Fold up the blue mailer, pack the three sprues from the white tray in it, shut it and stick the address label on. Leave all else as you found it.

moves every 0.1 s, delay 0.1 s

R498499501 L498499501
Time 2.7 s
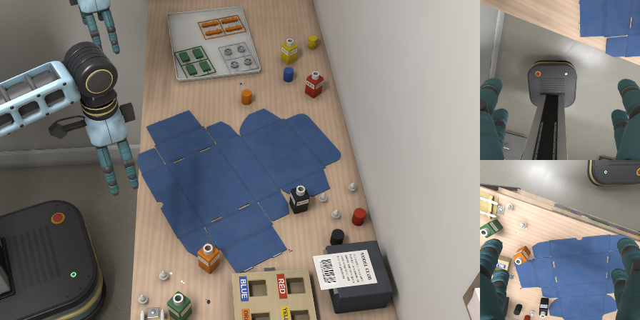C550 R440704422500600500460500592112t519434631i519566631m481566631r481434631e373657386 L419704517500600500540500408112t519566631i519434631m481434631r481566631e369660575

R498498500 L498498500
R498494500e501495500 L498494500e501495499
R499487500e501488500 L499488500e501489499
R499480501e501481500 L499481501e501481499
R499474501e501476500 L498474501e500476499
R498468501e501473501 L498468501e500472498
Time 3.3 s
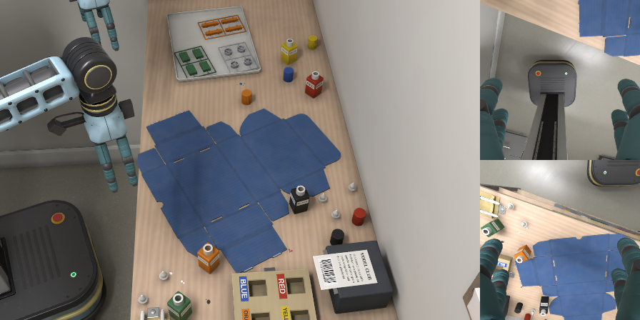C550 R440701422500600500460500592112t519434631i519566631m481566631r481434631e373654386 L419701517500600500540500408112t519566631i519434631m481434631r481566631e369657575

R498467501e501472501 L498467501e500471498
R498468500e501472501 L498469501e500472498
R499472500e501473500 L499472501e501473499
R499471500e501472500 L499471500e501472499
R499470501e501471500 L499471500e501471499
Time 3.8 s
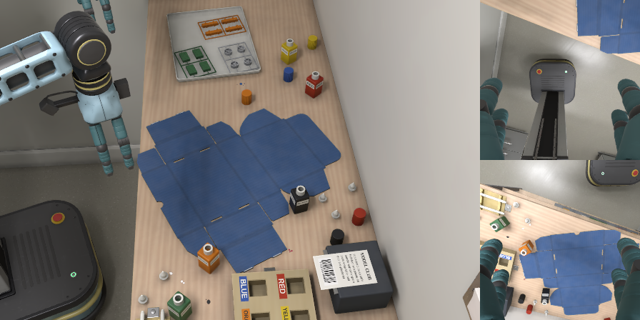C550 R440689422500600500460500592112t519434631i519566631m481566631r481434631e373643387 L419689517500600500540500408112t519566631i519434631m481434631r481566631e369646575

R498469501e501471500 L498470500e500471499
R498471501e501472500 L498471501e500472499
R498471501e501473500 L498471501e500473499
R498473501e501473500 L498473501e501474499
R498472500e501473500 L499473501e501473499
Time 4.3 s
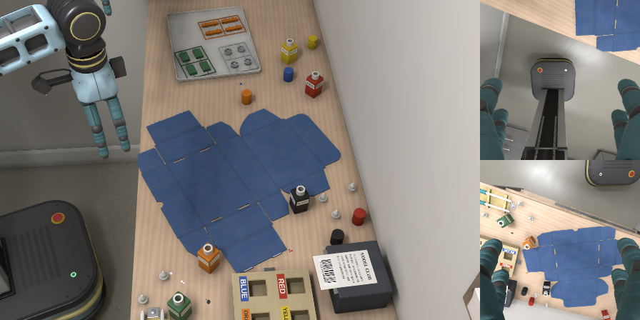C550 R440677422500600500460500592112t519434631i519566631m481566631r481434631e373632387 L419677517500600500540500408112t519566631i519434631m481434631r481566631e369635575

R498472500e501472500 L499473501e501473499
R498471500e501472500 L498471501e500472499
R498472501e501473500 L498472501e501473499
R498471501e501473500 L498471501e500473499
R498473501e501473500 L498473500e501473499
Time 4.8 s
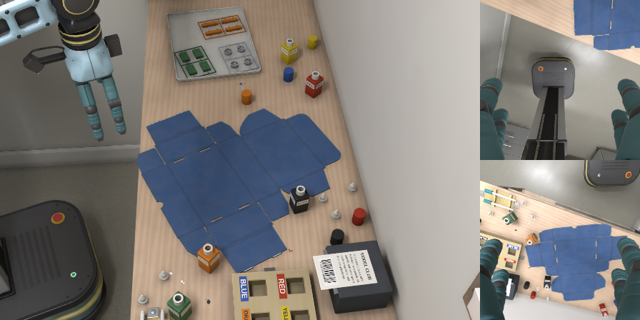C550 R440666422500600500460500592112t519434631i519566631m481566631r481434631e373621387 L419666517500600500540500408112t519566631i519434631m481434631r481566631e369624575

R499473501e501472500 L498473500e501473499
R499475500e501473500 L498475500e501473500
R499479500e501475499 L498479501e501476500
R498485501e501483499 L498485501e501483500
L498492501
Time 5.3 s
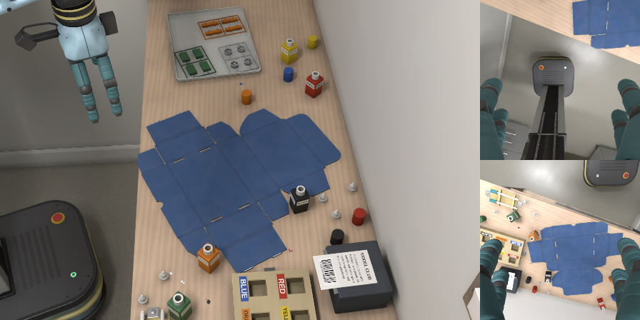C550 R440656422500600500460500592112t519434631i519566631m481566631r481434631e373610387 L419656517500600500540500408112t519566631i519434631m481434631r481566631e369613575

hold
hold
hold
B501500498
B503501491
B507502480
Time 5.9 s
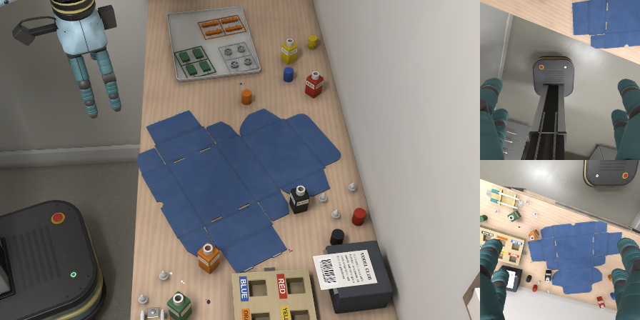C550 R440655422500600500460500592112t519434631i519566631m481566631r481434631e373608386 L419654517500600500540500408112t519566631i519434631m481434631r481566631e370611575

B511503468
B515504457
B518505447
B521505438
B524505432
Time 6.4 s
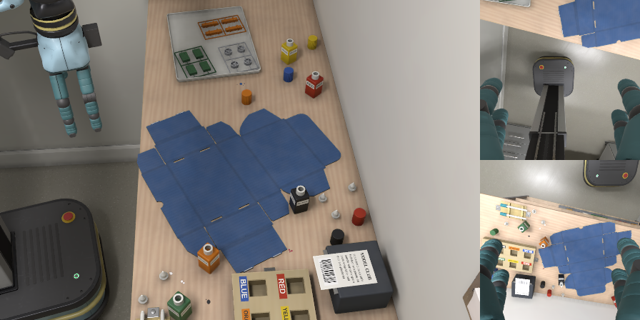C550 R435655411500600500473500596112t519434631i519566631m481566631r481434631e364608384 L427654508500600500527500404112t519566631i519434631m481434631r481566631e386611572

B525506427
B526506424
B526506424
B526506425
B525506427
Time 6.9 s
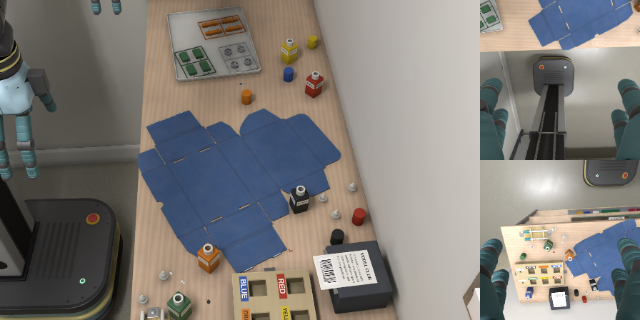C550 R420654390500600500500500600112t519434631i519566631m481566631r481434631e344608384 L439654485500600500499500400112t519566631i519434631m481434631r481566631e417610558

B523506432
R498499501 B521505439
B518504448
B515504457
B511503468
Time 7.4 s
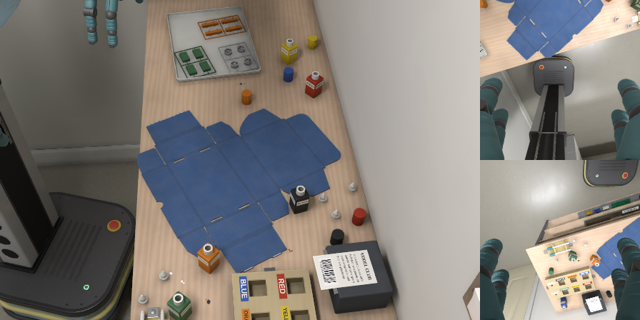C550 R403654375500600500525500597112t519434631i519566631m481566631r481434631e327608388 L444654463500600501475500403112t519566631i519434631m481434631r481566631e440610539

B507502479
B503501491
hold
hold
R500500502 B500500500
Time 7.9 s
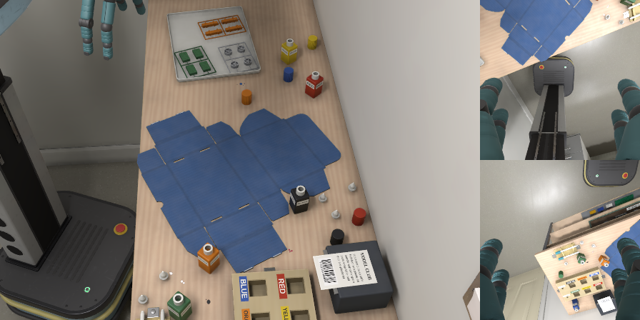C550 R397654371500600500532500595112t519434631i519566631m481566631r481434631e323608390 L444654456500600500468500405112t519566631i519434631m481434631r481566631e446610533

R504503503501497498500
R510509506504492496500e503505495
R518516512507486492500e504509493
R527524519511479487500e505513490
R537530526513473481500e507519487
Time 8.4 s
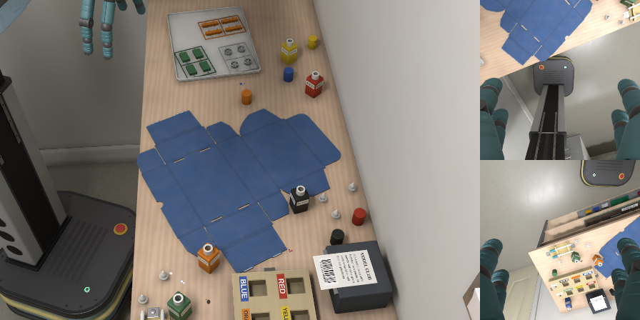C550 R400657373503600504525495597112t519434631i519566631m481566631r481434631e323609388 L444654456500600500468500405112t519566631i519434631m481434631r481566631e446610532

R546535535515467474500e509524484
R554537543516464468500e510531482
R560536550516463461500e513536481
R564533556515464454500e514540482
R566528560512468448500e516545483
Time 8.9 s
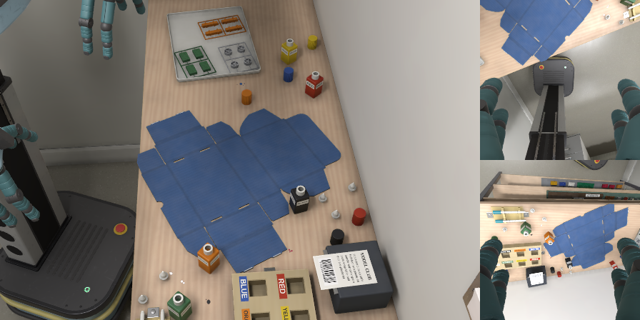C550 R416669384526593527482477596112t519434631i519566631m481566631r481434631e327619382 L444654457500600500468500405112t519566631i519434631m481434631r481566631e446610532

R566524561509474444500e517547485
R564520560504483443500
R561519555499492444500
R555521549493502448500
R547527542487510455500e523558499
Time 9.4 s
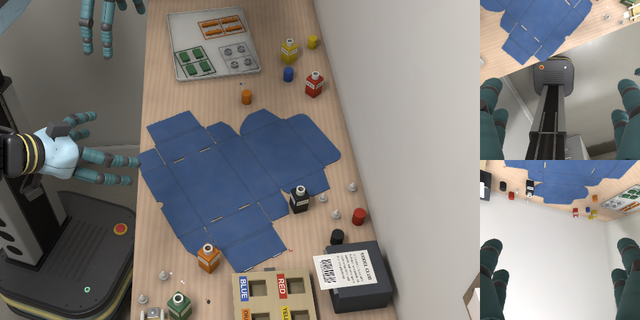C550 R446680410566550557434501575112t519434631i519566631m481566631r481434631e334638376 L444654456500600500468500405112t519566631i519434631m481434631r481566631e446611533

R537536538481516465500e524558504
R526547537476520477500e524558508
R514557538470520489500e524558513
R500566542466517501500e524556517
R486571546462511511500e523552521
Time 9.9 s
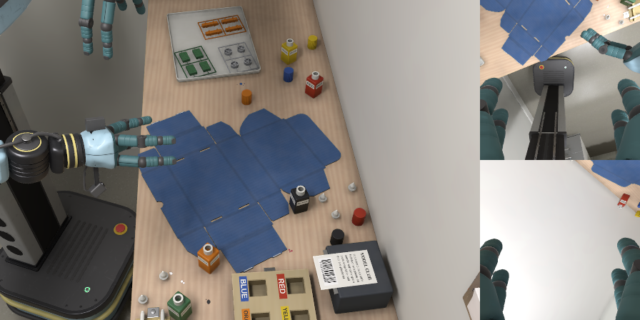C550 R462694425591523534459547578112t519434631i519566631m481566631r481434631e344661377 L444654456500600500468500405112t519566631i519434631m481434631r481566631e446610532

R472572552461504519500e521548523
R461567556461496524500e520544525
R453560557463489527500e519539525
R449551555466483528500e517534525
R447542551469479527500e515529524
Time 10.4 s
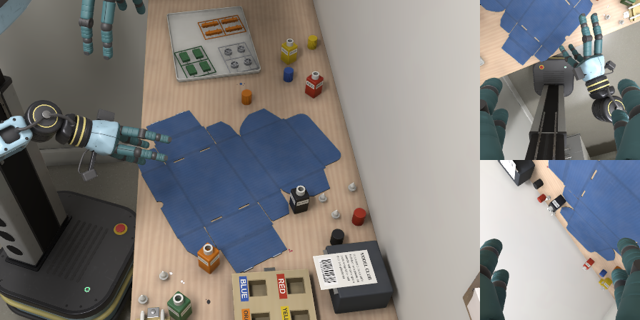C550 R452722443584553509450572548112t519434631i519566631m481566631r481434631e351680386 L444654457500600500468500405112t519566631i519434631m481434631r481566631e446610532

R449533546473477525500e513525523
R453524539478478522500e512520520
R460516532483480518500e510516517
R469510524487484514500e508512513
R479506515492489509500e505508509
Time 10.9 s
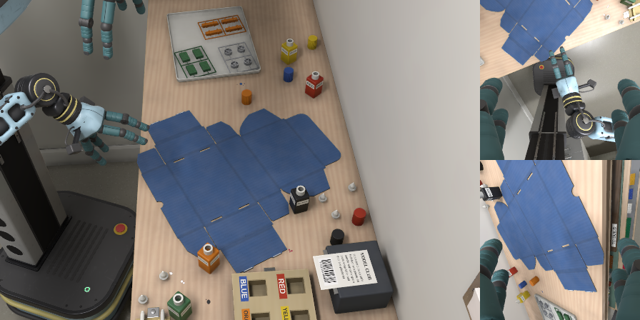C550 R432736461560580505420560505112t519434631i519566631m481566631r481434631e356690395 L444654457500600500468500405112t519566631i519434631m481434631r481566631e446610532

R488503509496494505500
hold
R498500502499499501500
hold
hold
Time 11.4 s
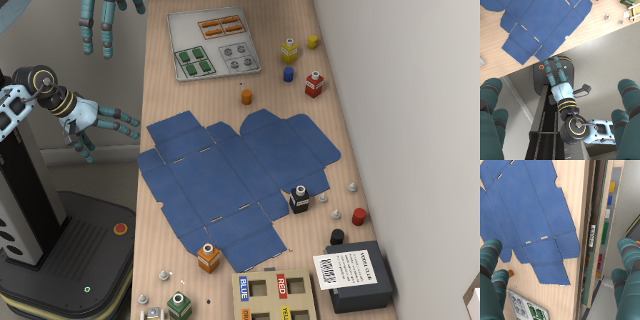C550 R427738465553585505416553492112t519434631i519566631m481566631r481434631e357692397 L444654457500600500468500405112t519566631i519434631m481434631r481566631e446611532

hold
hold
hold
R499499502
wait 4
L497501500499501502500
L493504497496502506500
L485509492491505513500e508512504
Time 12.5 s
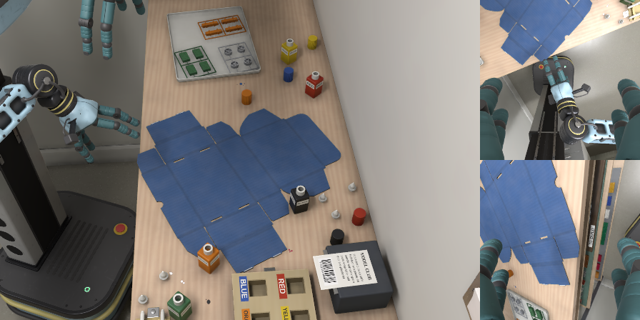C550 R427738465553585505416553492112t519434631i519566631m481566631r481434631e357692397 L444654456499600500468500405112t519566631i519434631m481434631r481566631e446611532

L476513485485507521500e512519508
L468513479479508530500e516529512
L461509473471507538500e520541516
L459499469464504545500e521551521
L465486466457498551500e520561527
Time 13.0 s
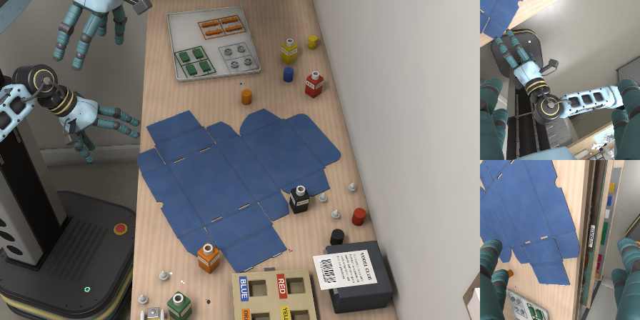C550 R427738465553585505416553492112t519434631i519566631m481566631r481434631e357692397 L432659448464590477465464413112t519566631i519434631m481434631r481566631e451619535

L481473466453488555500e517569532
L507464469451476557500e511575537
L541466475454463557500e502582545
L578481487461449557500e493584549
R499499501 L610512503474438555500e482583554
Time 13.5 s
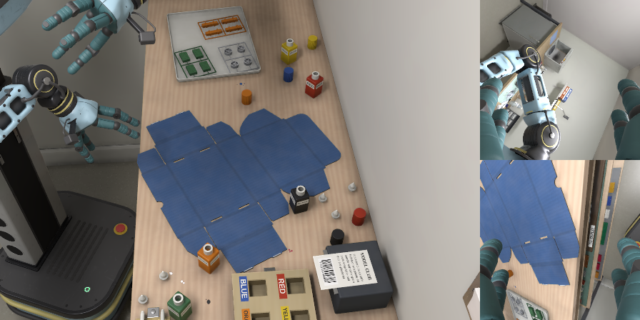C550 R427738465553585505416553492112t519434631i519566631m481566631r481434631e357692397 L430646433435516426530416456112t519566631i519434631m481434631r481566631e457645548

L629558524491430553500e471579559
L629608548510428552500
L607654567528433558500e454564557
L570682570537442577500e454556538
L533684554534450599500
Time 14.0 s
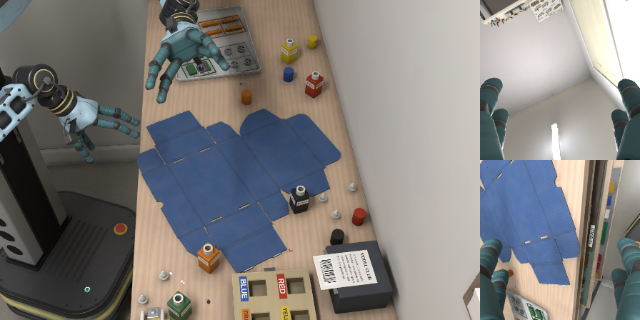C550 R427738465553585505415553492112t519434631i519566631m481566631r481434631e357692397 L479676445522497403591464522112t519566631i519434631m481434631r481566631e446674570

L508662535526449607500e480533478
L499627524522445598500e497517459
L497592524524444581500e508503452
L494563528527445565500e513493452
L490541532529449551500e514488455
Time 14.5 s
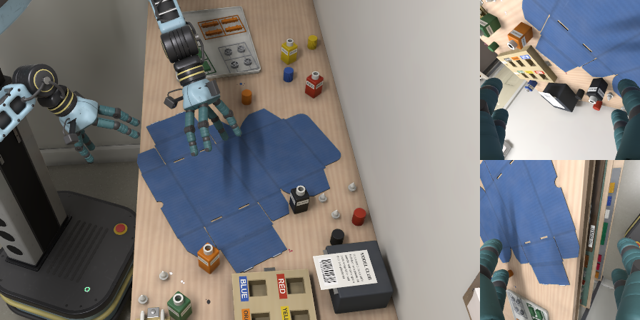C550 R427738465553585505416553492112t519434631i519566631m481566631r481434631e357692397 L486734460533574441537547580112t519566631i519434631m481434631r481566631e439686565

L486524532529453541500e512486459
L484511530527459532500e510486463
L484502526524465525500e508487468
L485497521521472518500e506488474
L488496517517479513500e504491480
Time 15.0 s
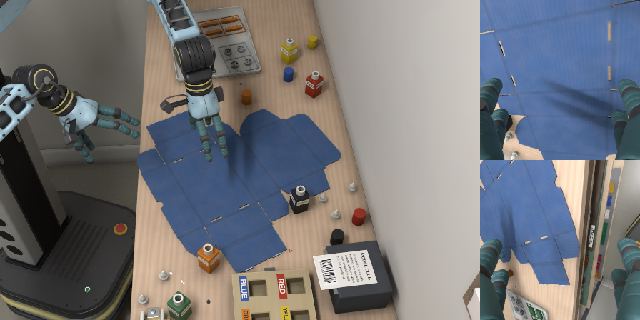C550 R426738465553585505416553492112t519434631i519566631m481566631r481434631e357692397 L480743473508599486464516592112t519566631i519434631m481434631r481566631e443682550

L492496511511486508500e503493486
L495497507
L498498503503497502500
hold
L499499501
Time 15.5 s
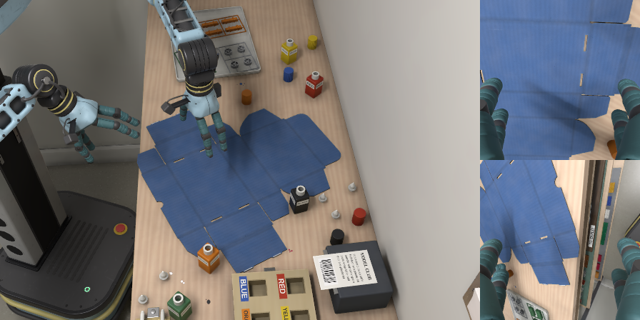C550 R426738465553585505416553492112t519434631i519566631m481566631r481434631e357692397 L478742476500600500449500586112t519566631i519434631m481434631r481566631e444680545

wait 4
L499499501
hold
hold
L497520498
L496541496500501500500
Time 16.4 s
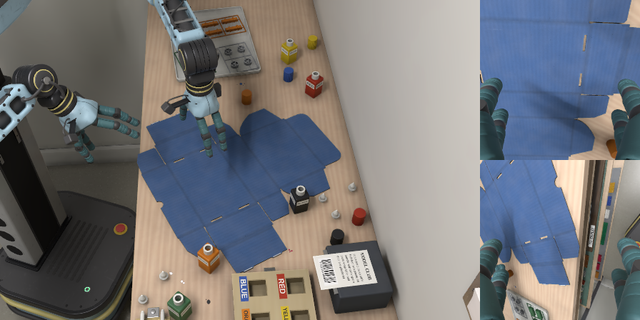C550 R426738465553585505416553492112t519434631i519566631m481566631r481434631e357692397 L478742476500600500449500586112t519566631i519434631m481434631r481566631e444679545

L495558494500502500500
L495561493500503499500
L496553495
L497540497
L498529499
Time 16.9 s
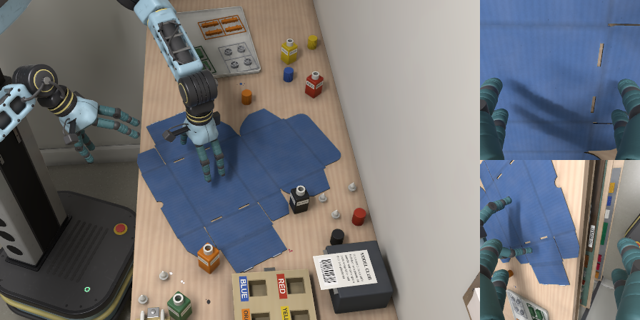C550 R427738465553585505416553492112t519434631i519566631m481566631r481434631e357692397 L476761474499600501451499587112t519566631i519434631m481434631r481566631e439683536

L498523501
L499515501
hold
hold
hold
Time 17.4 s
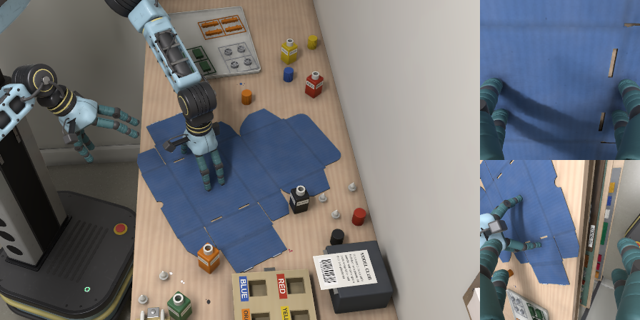C550 R426737465553585505416553492112t519434631i519566631m481566631r481434631e357692397 L476770473500600500452500588112t519566631i519434631m481434631r481567631e436684531

hold
hold
L500503510500502500500
L501502519500504500500r500499501
L502503526500506500500
L502502530500506500500t500499501r500498501
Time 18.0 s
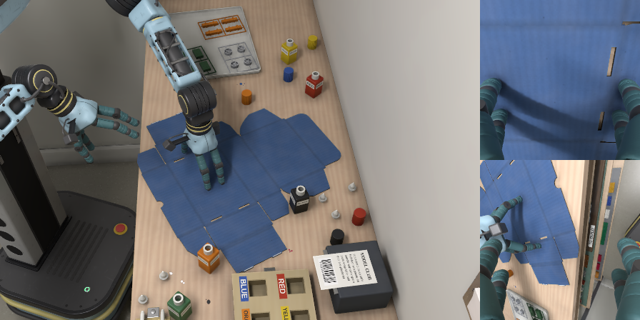C550 R426738465553585505416553492112t519434631i519566631m481566631r481434631e357692397 L476770475500600500453500588112t519566631i519433631m481433631r481567631e436685533

L501502532500507500500i500502501
L501503532500508500500m500502501
L500503531500509500500i500503501
L498503531500510500500m500503501r500499500
L495503529500511500500t499499500e503501531
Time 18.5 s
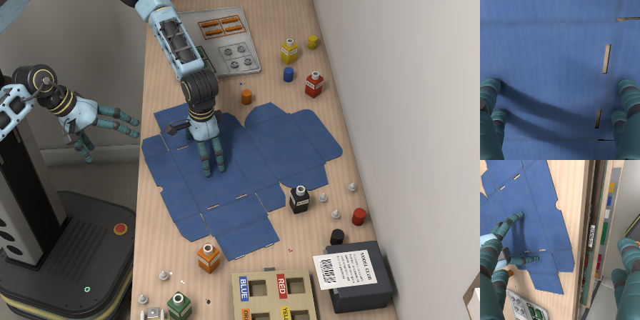C550 R426738465553585505416553492112t519434631i519566631m481566631r481434631e357692397 L477770485500600500462500592112t519566632i519432631m481432631r481566631e438687546

L493503527500512500500i500503501
L488503522500512500500t499499499m500503501
L486503517500512501500
L487503512500509501500t500500499i500503501
Lt500501500i500503502r500501500
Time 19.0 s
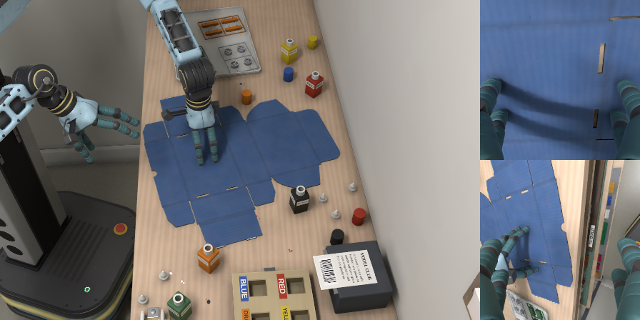C550 R426738465553585505416553492112t519434631i519566631m481566631r481434631e357692397 L475770494501600500475500597112t518565631i519433631m481434631r481565631e439687557

hold
Li500504502
Lm500503501
hold
R498503500t500506500i500494500m500494500r500506500 L497503503500501500500t501501500r500501499
R489518499500500497500t500512500i500488500m500488500r500512500 L492503507500506500500
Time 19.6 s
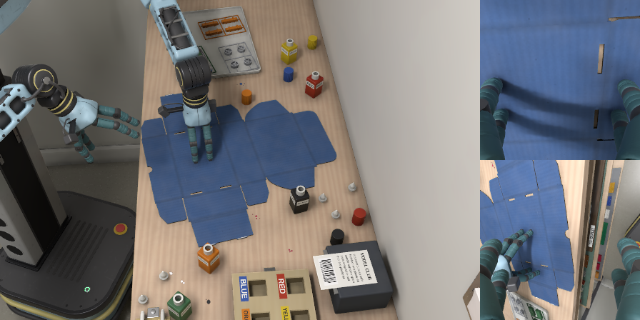C550 R426738465553585505416553492112t519434631i519566631m481566631r481434631e357692397 L473770496500600500481500598112t518566631i519434631m481434631r481566631e439688559

R479535497500501494500t500512500 L487503511500511500500m500502501
R470549495501501491500t500511500i500489500m500489500r500511500 L483503510500513500500i500503501
R465554495501502490500t500511500i500489500m500489500r500511500 L480503507501511500500
R463556495501501489500t500511500i500489500m500489500r500511500 L477503502501509500500m500501501
R464554495501501490500t500511500i500489500m500489500r500511500 L474503499501507501500r500499501
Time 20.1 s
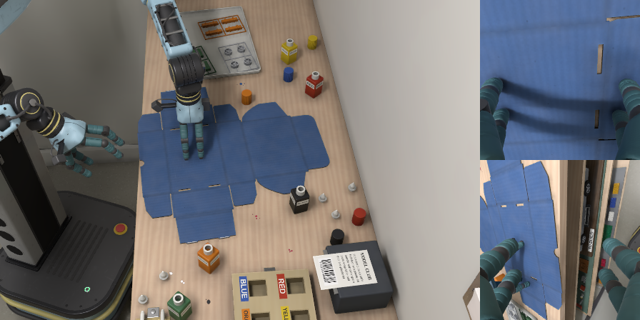C550 R418753463561579504421561494081t519452631i519549632m481549632r481451632e348692397 L468770498501600500493500600112t519567631i519434631m481435631r481567630e438688563

R473540497t500511500i500489500m500489500r500511500 L472503498500506501500t500499501i500503500
Rt500511500i500489500m500489500r500511500 L471503498501505501500
Rt500512500i500489500m500489500r500511500 L471503498501504501500i500502500
Rt500507500i500489500m500489500r500511500 L470503499501504501500t500498500m500500501r500498501
Rt500506500i500495500m500495500r500505500 L470503500m500501500
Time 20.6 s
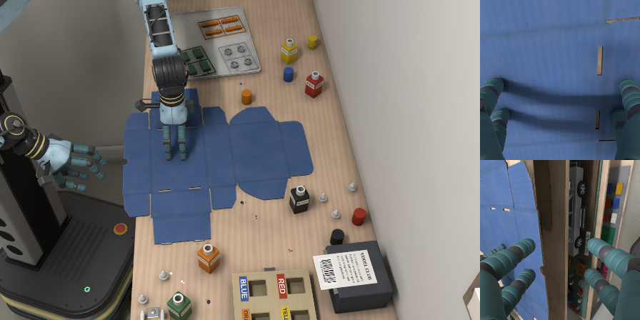C550 R410765462567575505426567495048t519469631i519534632m481534632r481466632e341692398 L458770497500600500500500600112t519567631i519435631m481434632r481567631e436689565

Ri500494499m500494499r500506499 L470503501500502500500t500498500i500501501m500501500r500498501
Rt500504499i500495499m500495499r500505499 L470503502t500498501r500498501
Rt500508498i500489497m500489497r500511497 L471502503i500501501
Rt500502499i500497499m500497499r500503499 L478502503500501501500i500501501
Rt500498501i500501501m500501501r500499501 Lr500497501
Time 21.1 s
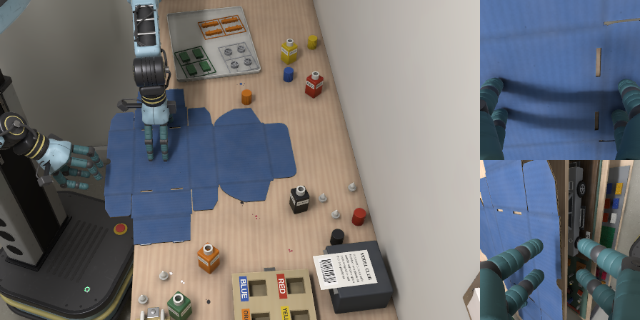C550 R410765462566575505426567495030t519477630i519524630m481524630r481476630e341692398 L447770497501600500502500600112t519566631i519435631m481433631r481567631e434691568

Rt500496501
Ri500502501r500498501 L497503501
Rm500501500 Li500501500
hold
L498502501t500493500i500506500m500507500r500493500
L498498501500500500500t500488500i500512500m500513500r500487500
R500501500 L499494501500499499500t500488500i500512500
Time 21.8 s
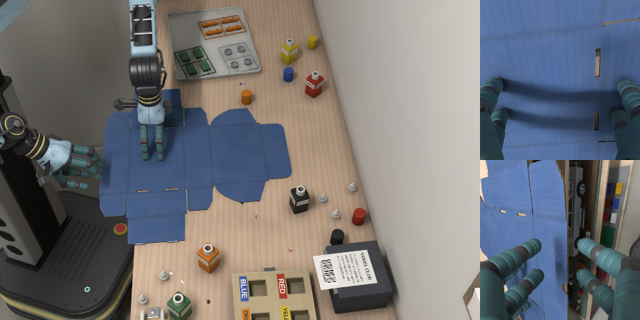C550 R410765462566575504425567495036t519474631i519526631m481526631r481474631e341692398 L445770497500600500503500600112t518564631i519436631m481435631r481565631e433691569

R504508500500499499500 L505492499500498494500t500495501i500509502m500509502r500491502
R509515500 L511492497500496490500t500484502i500525502m500525502r500475502
R513519501 L517493495501494485500t500474500i500539498m500539498r500461498
R514519501500499500500 L520494493501493483500t500500499i500498499m500498499r500502499
R516513501 L518495493500493483500i500485498m500485498r500515498e502500491
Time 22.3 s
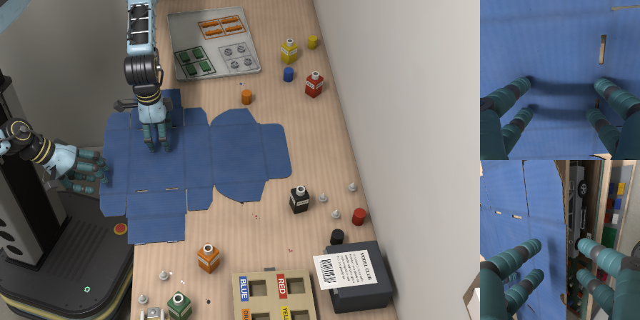C550 R413770462567574505426567495036t519474631i519526631m481526631r481474631e342694400 L449767496511599501498499600053t518538633i519469633m481469633r481531633e433691569

R517507501 L514498495500494486500
R517501502 L509505497i500489498
R514496502500499501500 L504511499
R510489501499500503500 L501510500
R506482501499500505500 L500506500500500499500
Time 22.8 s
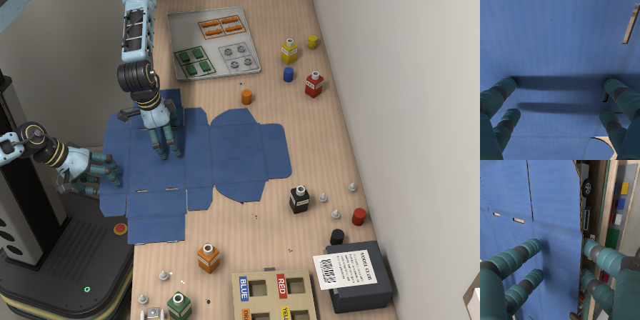C550 R420771462566575506426567494036t519474631i519526631m481526631r481474631e346696402 L454768494525597502492500600089t518553631i519448631m481448632r481552632e433692565

R506477501499500508500
R508474501499500510500 Li500498500
R512474501499500512500m500498500
R515475502499500513500 Li500497500
R518477502499500513500i500497499m500496500
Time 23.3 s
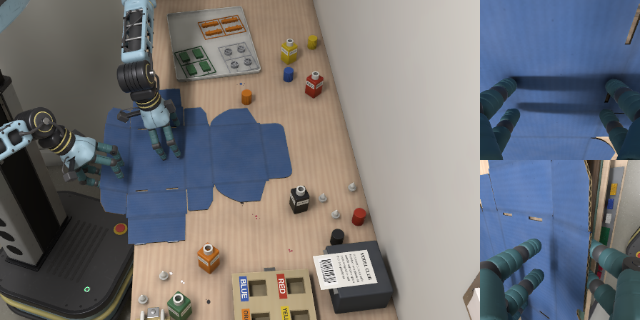C550 R423763462557582504418557493038t519474631i519529632m481529631r481474631e351694400 L454768494525597502491500600089t518554631i519449631m481447631r481553631e433692565

R520479503499500513500i500496499 L499506502
R523482503499499512500i500495499m500494499 Li500496500
R526485504499499512500i500494499m500493499
R528489504500500511500i500493499m500492498
R529492504500500510500
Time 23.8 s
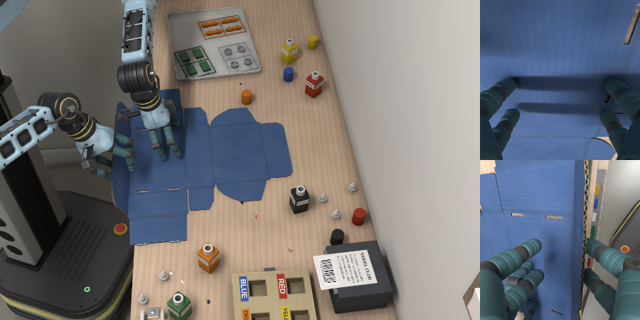C550 R430757463544590503410544492039t519474631i519529632m481530632r481474631e362694400 L455768494525597502491500600090t518553631i519448631m481447631r481553631e433692565

R529496504500500509500i500493499m500492498
R529500504499500508500m500492498 Li500498501
R528504504499500507500m500492498 Lt501499501i500499501
R526508504500500507500i500495499
R524511503500500506500m500493499
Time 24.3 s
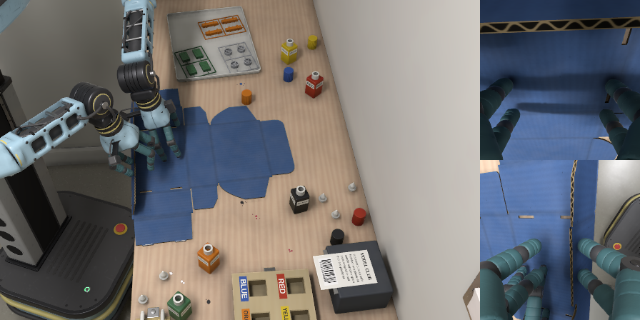C550 R441757464531595502405531492035t519474631i519525631m481526631r481474631e373694406 L455768494525597502491500600092t518553631i519444631m481447631r481553631e433692565

R520511503500501505500 Lt501499500i500501500
R507503501500501501500i500497499m500494499 Li500502500
R493494500500501497500i500498499
R484489499500500494500 Li500503501
R479489498500500493500i500500499m500496500
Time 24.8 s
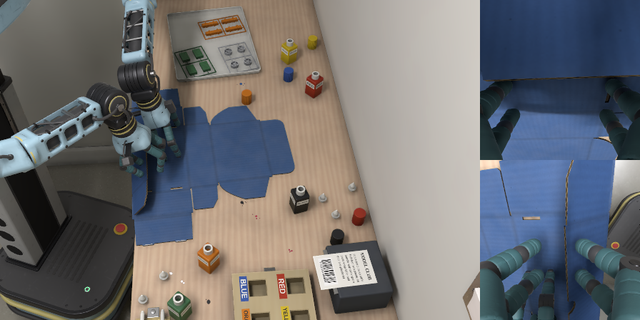C550 R444758464527596502404527492032t519474631i519523630m481524630r481474631e378694409 L455768494525597502492500600093t519553631i519444631m481447631r481553631e433692565

R476491498500500493500i500502500m500497500 Li500504501
R474494498501500493500i500503501m500498500
R480496499i500503501 Li500505501
Rm500499500
Rm500499500 Li500505501
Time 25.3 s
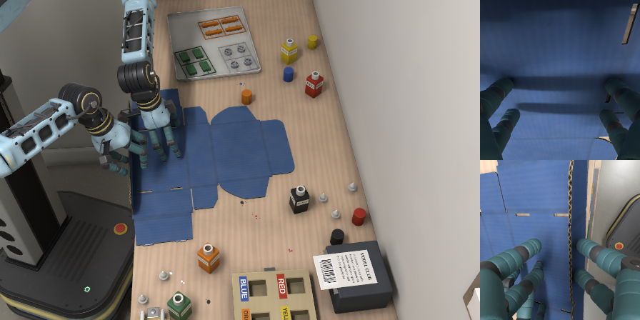C550 R436755463535593503407536492035t519474631i519525631m481523631r481474631e370694403 L455768494525597502492500600092t519553631i519445631m481447631r481553631e433692565

Rm500501500 Li500506501
hold
Rm500501500
Lt501498501i500507501
hold
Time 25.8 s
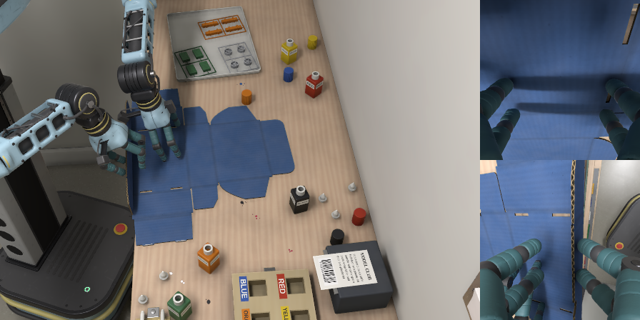C550 R435755463536593503407536492035t519474631i519525631m481525631r481474631e369693403 L455768494525597502492500600092t519554631i519445631m481447631r481553631e433692565

hold
R496502503t500505500i500496500r500505500 Li500508501
R493505506499499502500
R491507509499498503500t500505500m500501500r500505500
R491508510499498504500t500505500i500499500m500501500r500505500 Lt501497501i500508502
R490508510500498504500t500505500i500501500m500501500r500505500 Li500509502
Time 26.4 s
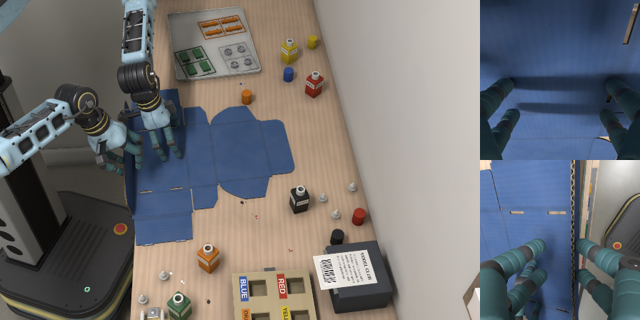C550 R434756465534594503407534491028t519479631i519523631m481525631r481478631e369694403 L455768493525597502492500600092t519554631i519445631m481447631r481553631e433692565

R490507510500498504500t500505500m500499500r500505500
R490507509500498504500t500505500m500499500r500505500 Lt501497501
R491507509499498504500t500505500m500499500r500505500 Li500510502
R493506506499498503500t500505500m500501500r500505500
Rt500505500m500501500r500505500
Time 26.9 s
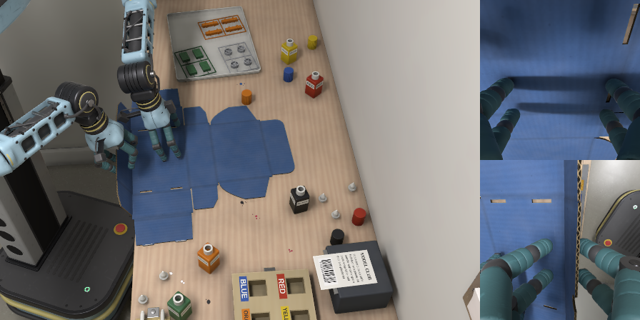C550 R430759468529596504405529488021t519486631i519524631m481525631r481485631e369695405 L455768493525597502492500600092t519554631i519446631m481447631r481553631e433692565

R498501502t500505500r500505500 Lt501496501
Rt500505500r500505500 Li500511502
Rt500505500r500505500 Lt501496500i500511501
Rt500504500r500505500
Rt500506497i500490498m500490498r500509496
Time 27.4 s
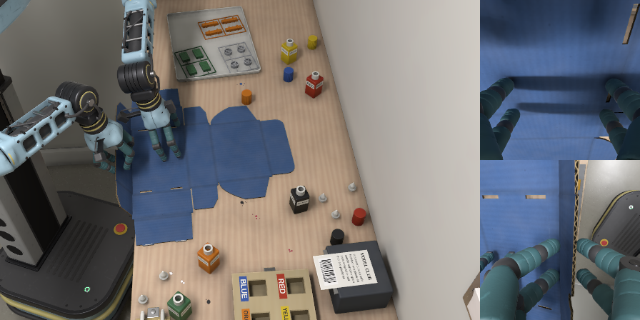C550 R429760469527596504405528487014t519494631i519524631m481526631r481492631e370696406 L455768493525597502492500600092t519554631i519446631m481447631r481553631e433692565

Rt500501500i500496500m500495500r500502500 Li500512502
Ri500496500m500496500
Ri500497501m500497501 Lt501495501
Rm500496501r500499501 L498503503t500497501i500513501m500505500r500495500
Ri500496500m500496500 L498493503500499500500t500498501i500514501m500511500r500489500
